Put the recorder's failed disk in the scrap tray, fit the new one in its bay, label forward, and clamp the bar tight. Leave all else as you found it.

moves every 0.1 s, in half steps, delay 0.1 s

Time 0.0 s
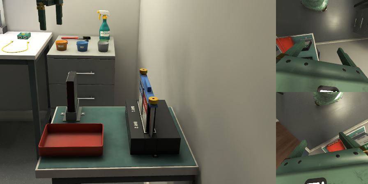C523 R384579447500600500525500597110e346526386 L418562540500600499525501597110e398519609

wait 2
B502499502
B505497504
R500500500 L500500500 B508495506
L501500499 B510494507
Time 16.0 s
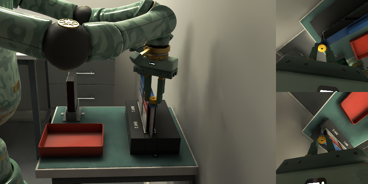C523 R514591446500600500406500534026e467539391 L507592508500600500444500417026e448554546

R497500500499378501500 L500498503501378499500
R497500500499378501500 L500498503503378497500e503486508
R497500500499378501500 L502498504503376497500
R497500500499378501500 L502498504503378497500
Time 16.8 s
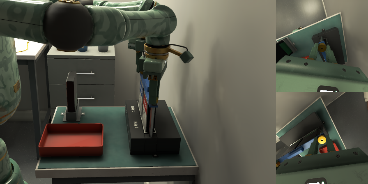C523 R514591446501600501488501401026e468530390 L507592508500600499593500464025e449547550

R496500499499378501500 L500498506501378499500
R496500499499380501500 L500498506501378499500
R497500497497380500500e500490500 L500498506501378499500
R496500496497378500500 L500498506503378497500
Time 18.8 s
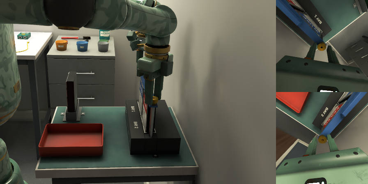C523 R514591446500600500566500575036e468521392 L507592509500600500442500582035e451532554

R497498500501622499500 L499500499500622500500
R497498500501622499500 L499500499499622501500
R499498501500622500500 L497500500500622503500
R500500500500622500500 L499500499501622501500
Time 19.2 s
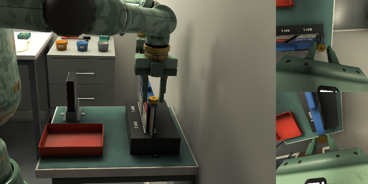C523 R514591446500600500600500495036e468524391 L507592509500600499528500596035e450537553

R500500500499620499500 L499500499501622501500
R499498499499620499500 L499498499499622501500
R497498500500622497500 L499498501499622501500
R499500501501622499500 L499500501500622500500
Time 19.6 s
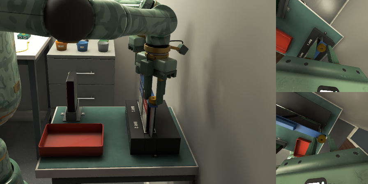C523 R514591446500600500559500419036e468526391 L507592508500600499593500538035e450541552

R500500500500622500500 L499500499500622500500e498524490
R499500499500622500500 L499500499501622501500
R497498500499622499500 L499500499501622501500
R499498501499622499500 L499500499499622501500
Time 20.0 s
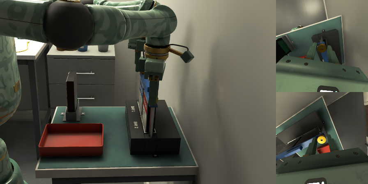C523 R514591446500600500473500404036e468530390 L507592508500600500587500451035e449546551

R499498501500622500500 L499498501499622501500
R500500500501622499500e499528501 L499500501499622501500
R499500499500622497500 L499498499500622500500
R499500499500622500500 L499500499500622500500
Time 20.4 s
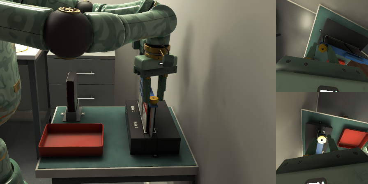C523 R514591446500600500408500461036e467534390 L507592509500600500516500401035e449550549

R499498501500622500500 L499498499500622500500e497522486
R499498501500622500500 L499500499499622501500
R499500501500622500500 L500500500499622501500
R499500499500614500500 L500500500501614501500
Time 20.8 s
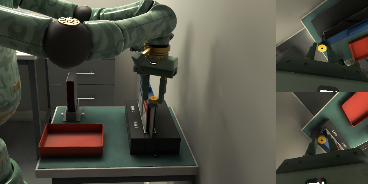C523 R514591446500600500412500548036e467538391 L507592508500600499432500426035e448554546

R497500500499582499500 L499498499500582500500
R499498501499538499465 L499498499500538500465
R499498501500470500500 L499498501500470500500
R500498500501412501500 L499500501500412500500
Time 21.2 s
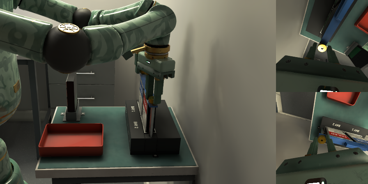C523 R514591446500600499443501582026e466541392 L507592508500600500407500464026e447556545

R499498501501382501500 L499500501501384499500e502488510
R497498500500376500500 L500500503501376499500
R497498500500378500500 L500500503501376499500
R497498500499378501500 L500500503503378497500
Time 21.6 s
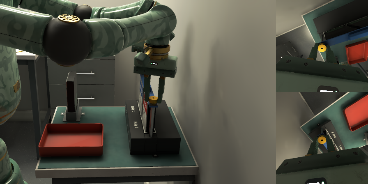C523 R514591446501600500401500512026e467537391 L507592508499600499464499407026e448553546

R497498500499378501500 L500500503503378497500
R497498500499378501500 L500498503503378497500
R497498500499378501500 L502498504503378497500
R496498499499378501500 L502498504504378498500
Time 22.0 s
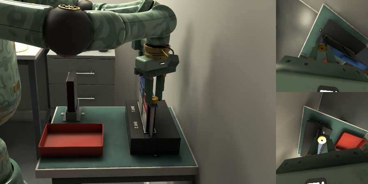C523 R514591446501600500429501430026e467533390 L507592508500600499551499414026e449549549

R496498499499380501500 L502498504503378500500
R496498499497378503500e502488504 L500498506501376499500
R496498499497378503500 L500498506501378499500
R496498499499378501500 L500498506504378498500
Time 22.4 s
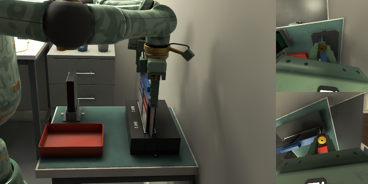C523 R514591446501600501511501401026e468529390 L507592508500600499599500486026e449545551

R496498499499380501500 L500498506504378498500
R496500496499380501500 L500498506501378499500
R496500496497378500500 L500498506501378499500e500486506
R496500496497378500500 L500498506503378497500
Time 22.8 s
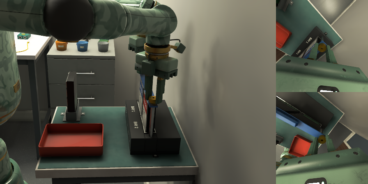C523 R514591446500600501584500446026e468526391 L507592508500600499573501569026e450540552

R496500496499378501500 L500498506503378497500
R497500494497378500500 L500498506503376497500
R498500496497378500500 L500498506504376498500
R498500496497380500500 L500498506504378498500
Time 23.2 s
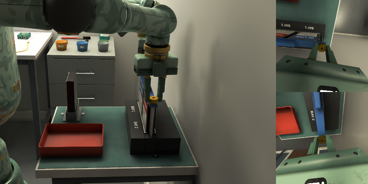C523 R514591446500600501595499533026e468523391 L507592508500600499491501600026e450537553

R498500496499378501500 L500498506503378497500
R498500496497384500500 L500498506503384497500
R498500496497416500500 L502498507503416500500
R498500496497462500510 L500498506503460500510
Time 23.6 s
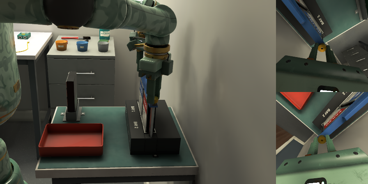C523 R514591446501600501538499592026e468520392 L507592508500600499419501559026e451532554

R498500496499530501509 L500498506503528500509
R499498499500588500500 L500498500501590501500
R500498500499618499500 L499500499499618501500
R500498500499622499500e501516499 L499498499500622500500
